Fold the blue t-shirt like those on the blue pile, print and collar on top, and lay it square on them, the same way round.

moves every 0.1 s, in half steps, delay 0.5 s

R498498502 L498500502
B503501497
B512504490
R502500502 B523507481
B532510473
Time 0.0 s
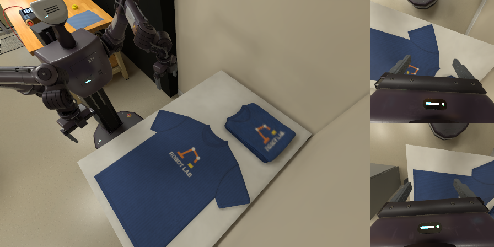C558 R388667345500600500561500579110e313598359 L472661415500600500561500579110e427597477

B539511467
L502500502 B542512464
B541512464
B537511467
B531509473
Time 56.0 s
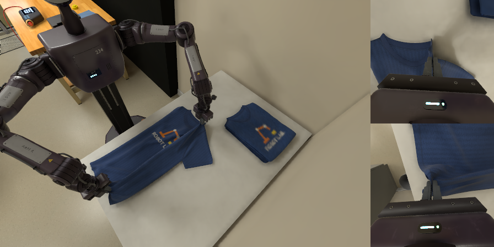C558 R403720294513599506574486566003e332622322 L520721390503600497565496425003e494622457

L500498504
hold
hold
hold
hold
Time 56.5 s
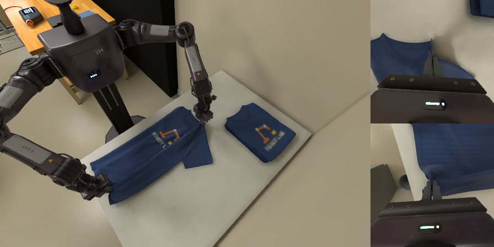C558 R403720294513599507574486566003e332622322 L520721390503600497565496424003e494622457

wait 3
R500496502 L498496502
R500486502e508488499 L498486502e499492490
R498468502e508470499 L498470502e499474490
R498454502e508458499 L498454504e499458490
R496448504e508454501 L498446504e499454492
R498444502e506454500 L498444502e499456492
R498452502e508460501 L500452502e499460490
R500458500e510462499 L500458502e499462490
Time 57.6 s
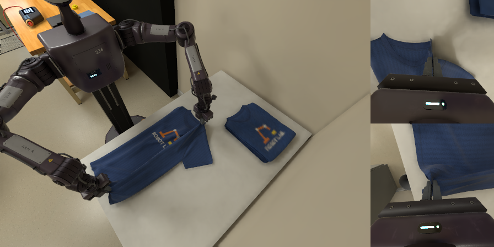C558 R403719294513599507574486566003e332621322 L520719390503600497565496424003e494621457

R500464502e510462499 L498464502e499464488
R500472502e512468499 L498474502e499470488
hold
hold
hold
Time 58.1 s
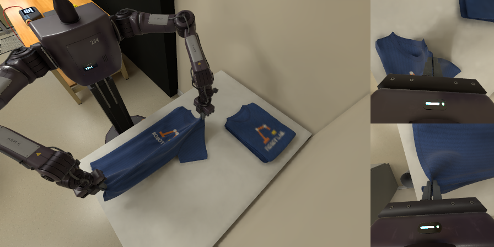C558 R403706294513599507574486566003e332609323 L520706390503600497565496424003e494608458

hold
hold
L498496504
hold
hold
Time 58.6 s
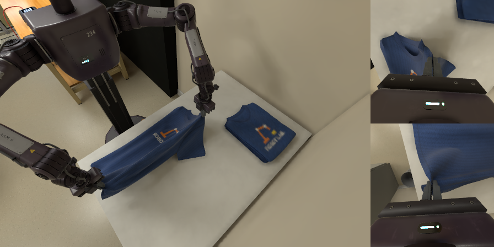C558 R403701294513599507574486566003e332602322 L520701390503600497565496424003e494602457

hold
hold
hold
R494492506 L495492508
R489488511498500500500 L491486511
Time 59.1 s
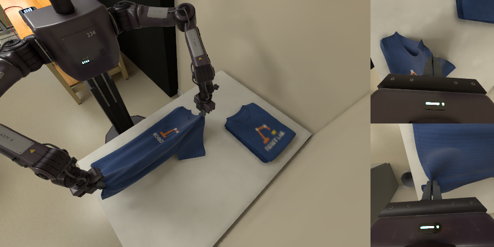C558 R403701294513599507574486566003e332602322 L520701390503600497565496425003e494602458

R487482513498500498500 L487482515
R485480515498500498500 L484482519498500498500
R483478517 L484480523
R480478521498500498500 L482476525
R478476520 L480474525498500500500
R478474522498500498500 L478474526498500498500
R476472524 L478474528498500498500
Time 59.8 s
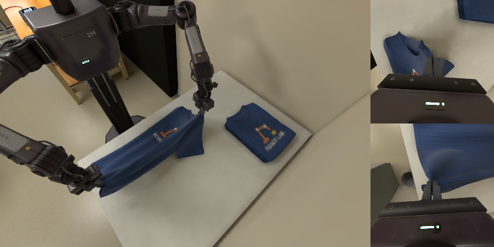C558 R401698296514599506574486566003e329601323 L518698392503600497565495425003e495601460

R474472526498500498500 L476474530498500498500
R474474528 L473472532
R474472528498500498500 L473472532498498498500
R472472530498500498500 L473472532
R472474530498500498500 L471474534498500500500
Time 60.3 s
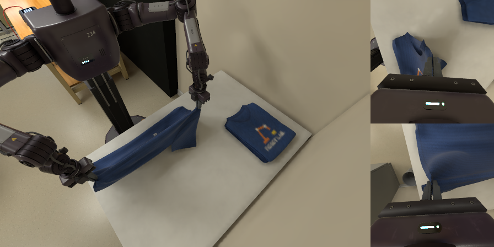C558 R396692301515599504574486566003e320600324 L513692399505600495565493425003e495599470

R472476530498500498500 L471474534498500498500
R472476530496500498500 L471476534498500498500
R471476532 L471478534498500498500
R471478532498500498500 L471478534496500498500
R472480530498500498500 L473478534
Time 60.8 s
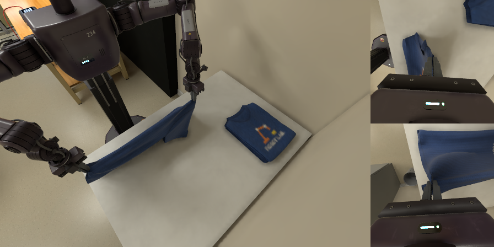C558 R388684309517598502573486566003e308600328 L506684407506600493566490425003e494598482

R472482530 L473480534498500498500
R474482528498500498500 L473482532
R474482528 L474482530498500498500
R476484526498500498500 L476484528
R478488524 L478486526498500498500e488500527
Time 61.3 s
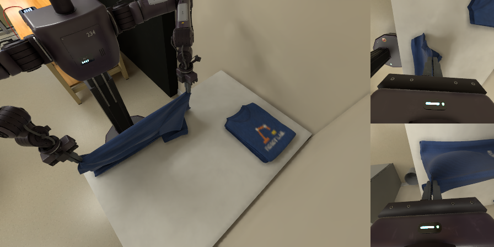C558 R381678317520598499573486567003e297601333 L498678416509599490565487426003e492599494

R480490521498500500500 L480488525e488494523
R482490519498500500500 L482490521e490492519
R485490517 L484492519500500500500e491490515
R487492513 L487494515e493494513
R491496509 L491496509e497496510
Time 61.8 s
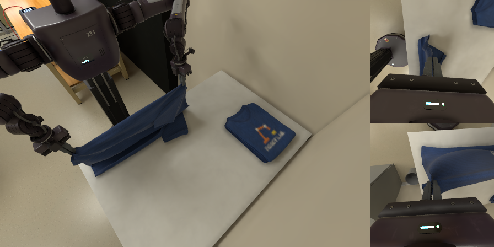C558 R374674324521598497573486567003e288605339 L492674424510599488565484426003e488601504

L498498504e500494502
hold
R500498500
L500498502498500498500
hold
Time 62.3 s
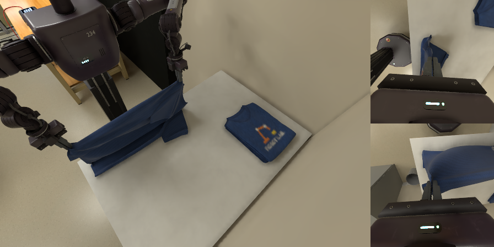C558 R370672328521598496573486567003e284607343 L487672429511599487565483426003e485600510

hold
hold
hold
hold
hold
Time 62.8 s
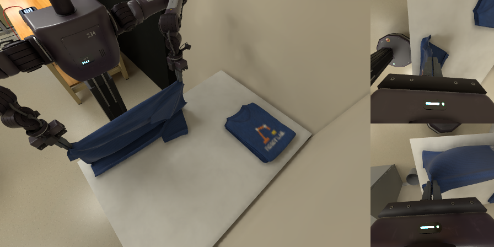C558 R370672328521598497573486567003e284608343 L488672429511598487565483426003e484600510

hold
hold
hold
hold
L498498502
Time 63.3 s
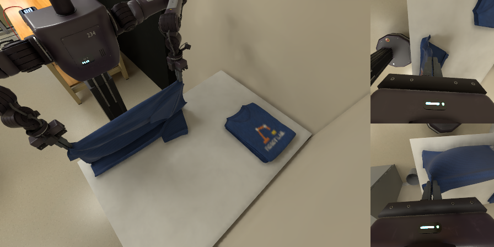C558 R370672328521598497573486567003e284608343 L488672429511598487565483426003e484600510

hold
hold
hold
hold
hold
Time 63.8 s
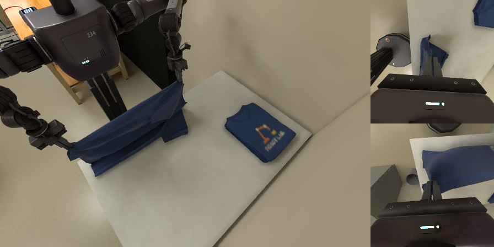C558 R370672328521598497573486567003e284608343 L488672429511598487565483426003e484600510

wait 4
R498504502 L500504502
R498510500 L500510502502500500500
R500514500 L500514500
R500514498 L502516500
R500516498 L502516500500500502500
R500518498502500500500 L502518500
R500520496502500502500 L502520498502500500500
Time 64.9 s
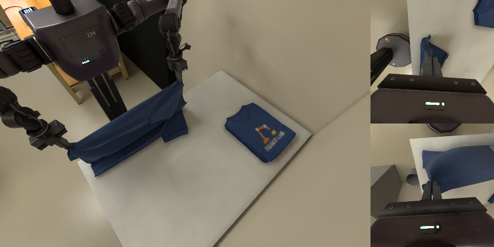C558 R370673328521598497573486567003e284608343 L488672429511599487565483426003e484600510

R500520496502500502500 L502520496502500500500
R504520494502500502500e515488489 L504520494502500502500
R505522492504500504500e519484483 L506522494502500502500e510496481
R507522490504500504500 L509522493502500502500e510498477
R509522489504502502500 L509524491504500502500e514498473
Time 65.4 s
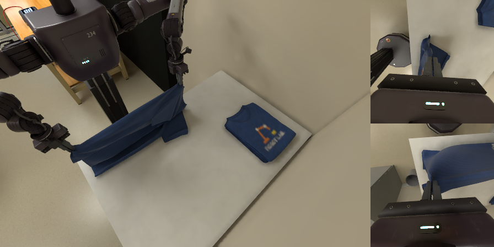C558 R371678327521598498573486567003e284608343 L488677428510599488565485426003e485600509

R509522489504500502500 L511522489504500502500e514494471
R511524487504500504500 L511524487502500502500e512496471
R513524485506500504500 L513524485502500502500e512500469
R515524483506500504500 L515524483504500502500e513496459
R516526481504500504500 L518526481504500502500e513496457
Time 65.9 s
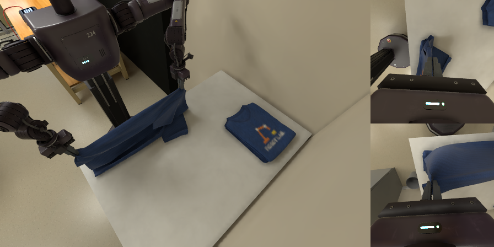C558 R373684325518598501573486566003e288606339 L490684426508599491565488425003e487598504

R518526479504500504500 L520524477504500502500
R518524477504500504500 L520524477504500504500
R520524477506500504500 L520526477
R520524475506500504500 L522526478502500502500e511518461
R520526475504500504500 L522526478504500502500
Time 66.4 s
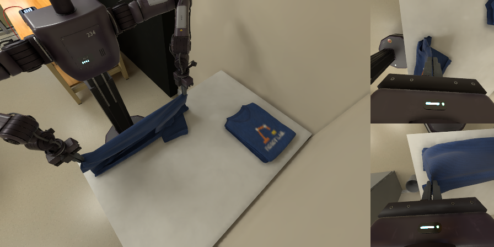C558 R377692320514599506574486566003e297603333 L494691421505600495565493425003e491597495

R522528476504500504500 L522528478506500504500
R520526477506500504500 L522526476
R520526477506500504500 L520526477504500502500
R520526477504500504500 L520526479504500502500
R518528479504502504500 L520528479504500502500
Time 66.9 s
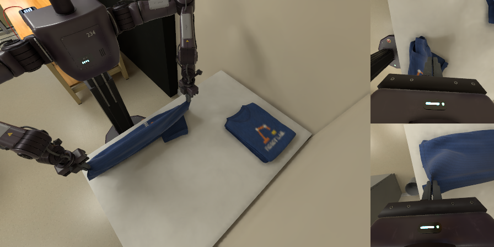C558 R383699313509599511575486565003e309602327 L500699414501600498566498425003e494599484

R516528481506502504500 L518530479504500502500
R516530481504500504500 L518530479504500502500
R516530481504500504500 L518530481504500502500
R514528481504500504500 L518528481
R516526481502500502500 L518526481502500502500
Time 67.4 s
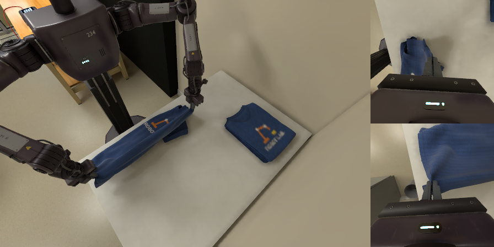C558 R389707307505599516575486564003e323603323 L506707407498600502566503425003e496602472

R516526481502500502500 L518524481502500502500e492528453
R516524479 L518524481e491534457
R518520479498500498500 L518522479e487530461
R516518481494500496500 L516518481498500498500e489520465
R507510489 L509510491
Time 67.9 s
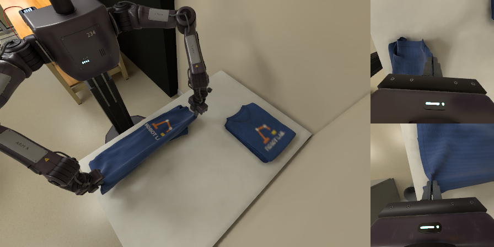C558 R394716301500598521576486563003e337608322 L512716401495600505565507425003e495607459

hold
hold
hold
R500498502 L500498502
hold
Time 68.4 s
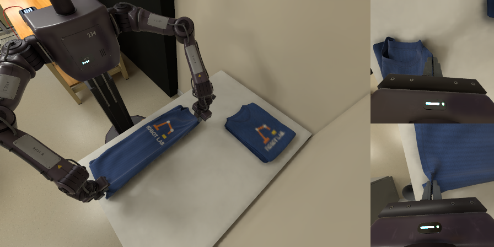C558 R398722296501598520576486564003e347614323 L517722396495600506565508425003e493613450

hold
hold
hold
hold
hold
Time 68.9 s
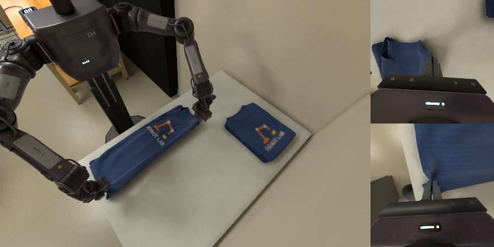C558 R399722295502598520576486564003e347614323 L517722395495600505565507425003e493613450

R498500502
R496504502506500504500 L500500502
R496508504511500511500 L500504500
R496510502513500513500 L502506498502500500500
R496510502511500511500 L504506496
R492510501511502511500 L504506496502500502500
R498506502509500511500 L502506496
R510500497502498502500 L504506494
